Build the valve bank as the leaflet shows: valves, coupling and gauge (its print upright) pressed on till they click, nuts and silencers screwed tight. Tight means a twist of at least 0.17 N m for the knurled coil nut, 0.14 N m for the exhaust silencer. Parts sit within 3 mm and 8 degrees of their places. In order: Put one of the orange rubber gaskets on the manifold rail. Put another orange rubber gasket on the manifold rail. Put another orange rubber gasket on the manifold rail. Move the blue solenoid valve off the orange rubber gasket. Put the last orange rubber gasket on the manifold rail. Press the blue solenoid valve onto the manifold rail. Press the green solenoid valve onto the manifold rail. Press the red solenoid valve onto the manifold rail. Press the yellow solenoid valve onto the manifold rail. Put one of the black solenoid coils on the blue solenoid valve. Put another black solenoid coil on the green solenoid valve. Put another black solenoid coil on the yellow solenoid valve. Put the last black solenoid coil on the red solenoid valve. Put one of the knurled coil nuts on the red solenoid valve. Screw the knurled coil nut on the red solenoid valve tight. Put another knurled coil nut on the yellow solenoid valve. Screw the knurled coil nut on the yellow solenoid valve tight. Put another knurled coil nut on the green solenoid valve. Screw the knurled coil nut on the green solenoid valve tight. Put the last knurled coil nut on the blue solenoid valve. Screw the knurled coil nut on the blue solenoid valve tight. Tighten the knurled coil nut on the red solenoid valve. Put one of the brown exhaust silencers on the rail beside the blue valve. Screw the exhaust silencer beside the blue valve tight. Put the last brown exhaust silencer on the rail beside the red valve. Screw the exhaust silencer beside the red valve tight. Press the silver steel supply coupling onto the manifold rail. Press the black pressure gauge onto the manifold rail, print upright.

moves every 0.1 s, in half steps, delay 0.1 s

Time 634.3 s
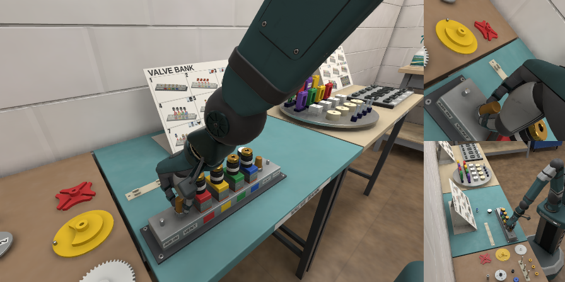C528 R479571322500600499423501564008t515529624i516560625m507545569e547451270

Rt497497500i503503500
Rt491500500i509500500
Rt486504500i512496500
Rt488507500i511494500
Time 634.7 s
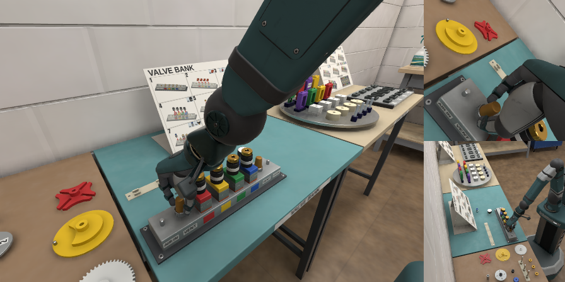C528 R479571322500600499423501564014t513526624i520564625m507545569e547451270

Rt495508500i505493500
Rt502509499i498492498
Rt507510499i494490498
Rt508507499
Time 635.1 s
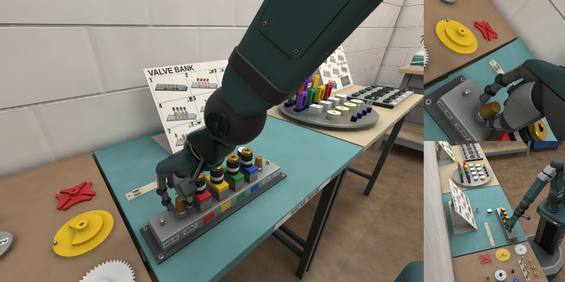C528 R479571322500600499423501564002t503534624i529556625m507545569e547451270

Rt508506499
Rt509506499i497495498
Ri496495497
Rt510506498i495496497
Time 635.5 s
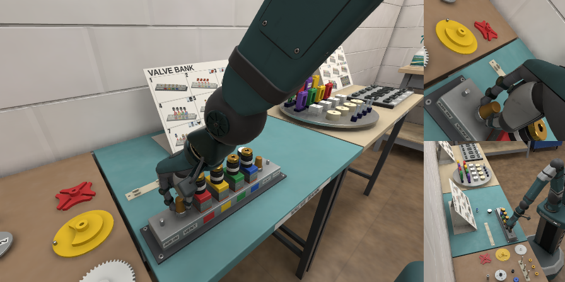C528 R479571322500600499423501564002t505533624i525555625m507545569e547451270

Rt511507498i494495497
Rt512507497i495494497
Ri496493497
Rt509510497
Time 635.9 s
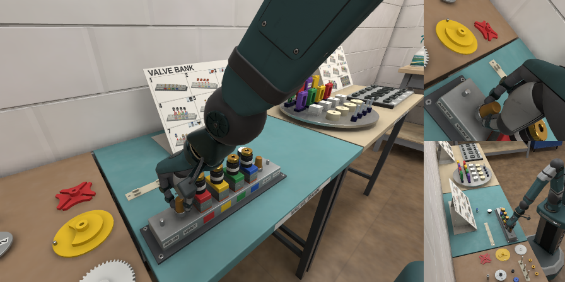C528 R479571322500600499423501564007t511530624i519559625m507545569e547451270

Rt505501500i498501500
Rt504498500i498503500
R500500500t503496500i498505500
Rt499497500i501504500
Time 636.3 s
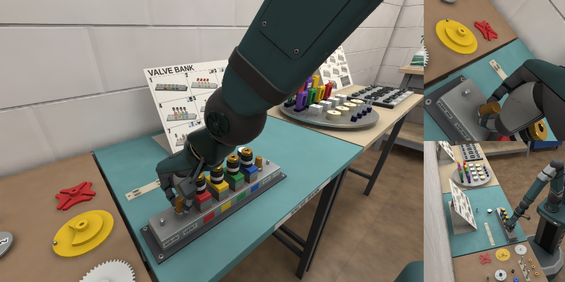C528 R479571321500600499423501564010t517528624i516561625m507545569e547451270

Rt493499500i507502500
Rt488503500i512497500
Rt486506500i512494500
Rt491507500i507493500
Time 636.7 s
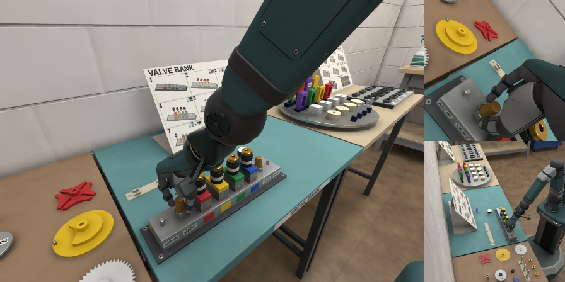C528 R479571322500600499423501564013t510527624i523563625m507545569e547451270

Rt499508499i500492499
Rt506510499i496491498
Rt508509498i495491497
Rt508506499i496494498
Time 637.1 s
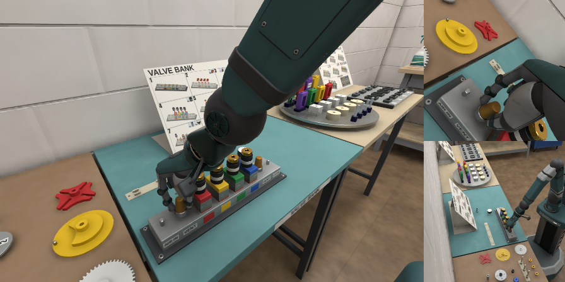C528 R479571322500600499423501564000t503534624i528554625m507545569e547451270

Rt508505499i496495498
Rt509505499i496495498
Rt510506499i495495498
Rt511506498i495495497
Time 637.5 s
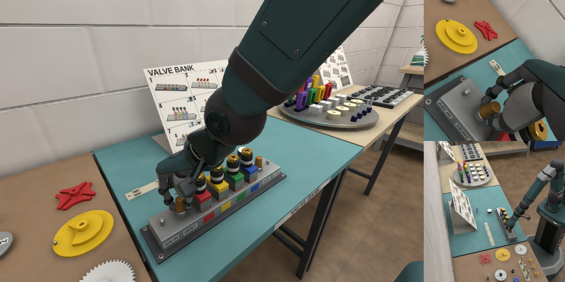C528 R479571322500600499423501564002t505533624i525555625m507545569e547451270

Rt511507498i494495497
Rt511508497
Ri497492497
Rt508510497
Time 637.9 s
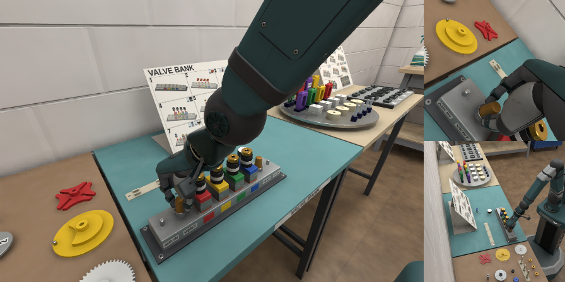C528 R479571322500600499423501564007t513530624i518559625m507545569e547451270

Rt504499500i498502500
Rt504496500i499505500
Rt502496500
Rt496498500i504503500
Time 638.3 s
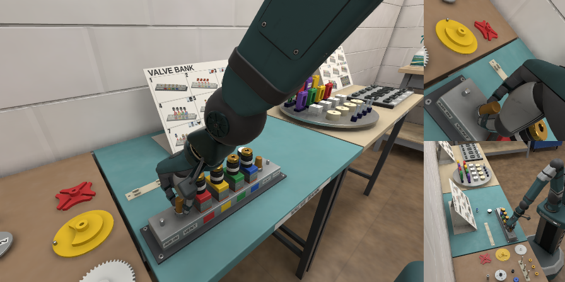C528 R479571322500600499423501564010t516528624i516561625m507545569e547451270

Rt489501500i510499500
Rt486505500i513495500
Rt490507500i510493500
Rt496508500i503493500
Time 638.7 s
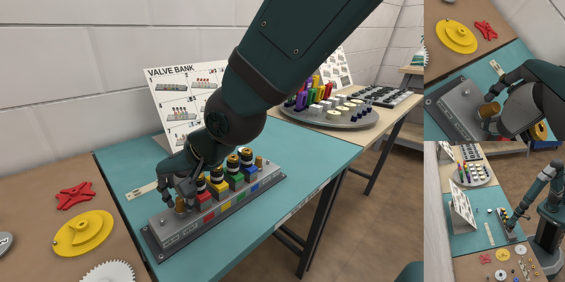C528 R479571322500600499423501564009t505528624i528561625m507545569e547451270

Rt504509499i497492498
Rt507510499i494490498
Rt508507499i495494498
Rt508506499
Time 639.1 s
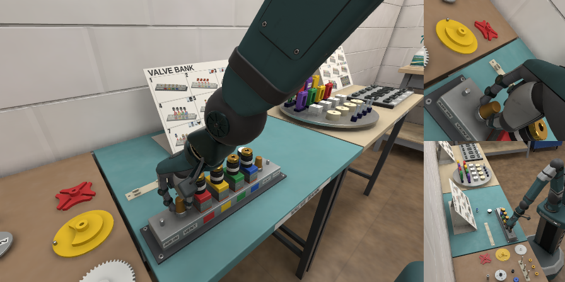C528 R479571322500600499423501564000t504534624i527554625m507545569e547451270

Rt508506499
Rt509506498i496495497
Rt510506498i495495497
Rt511507498i494495497
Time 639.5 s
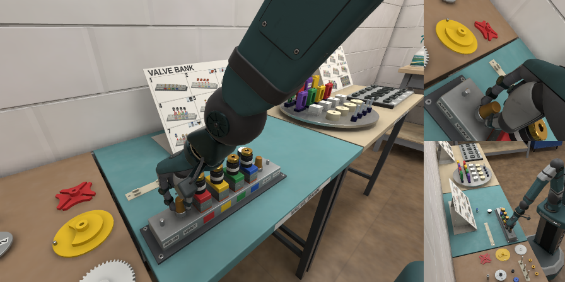C528 R479571322500600499423501564002t506533624i525555625m507545569e547451270

Rt511508498i495494498
Rt510509497i496493497
hold
Rt505500500i498501500
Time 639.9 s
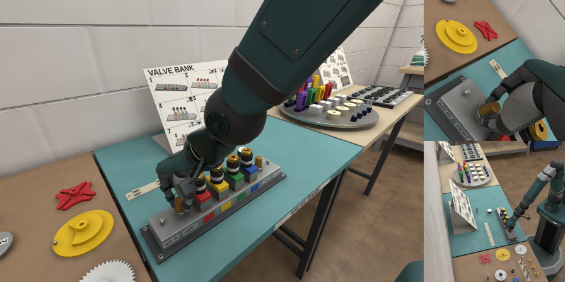C528 R479571322500600499423501564007t513530625i518559625m507545569e547451270

Rt504497500i499504500
Rt503496500i499505500
Rt498497500i502503500
Rt491500500i508501500
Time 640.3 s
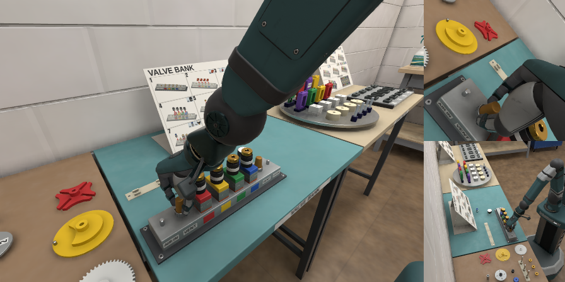C528 R479571322500600499423501564013t518526624i516563625m507545569e547451270

Rt486504500i512497500
Rt487507500i512494500
Rt493507499i506493499
Rt501508499i499492499
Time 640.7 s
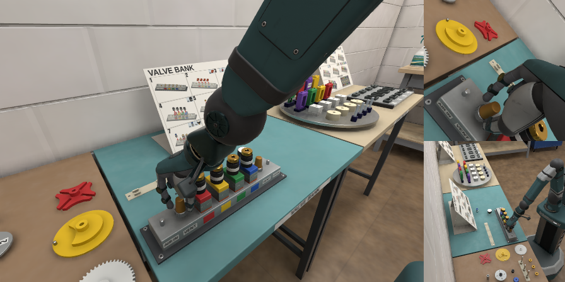C528 R479571322500600499423501564009t504529625i528561625m507545569e547451270

Rt507509499i495490498
Rt508509499i495491498
Rt508506499i496495498
Rt508506499
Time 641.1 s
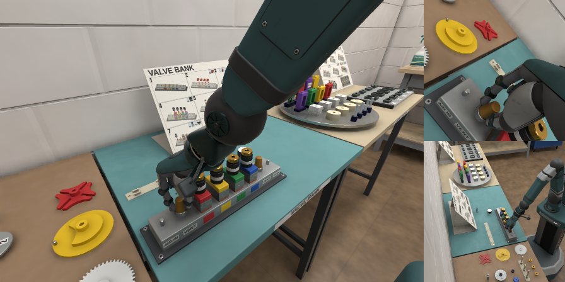C528 R479571322500600499423501564000t504534624i527553625m507545569e547451270

Rt509505499i495496498
Rt510506499
Rt511506498i495495497
Rt511507498i495494497
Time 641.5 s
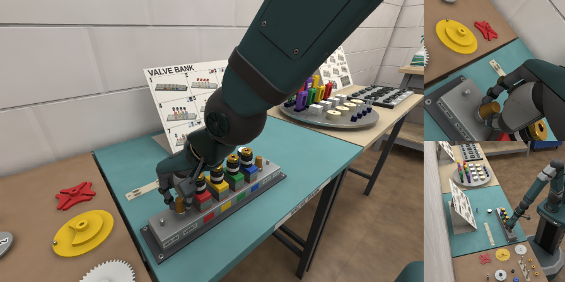C528 R479571322500600499423501564003t506532624i524556625m507545569e547451270

R500502500t511508497i495493497
hold
Rt508510497
Rt504499500i498503500
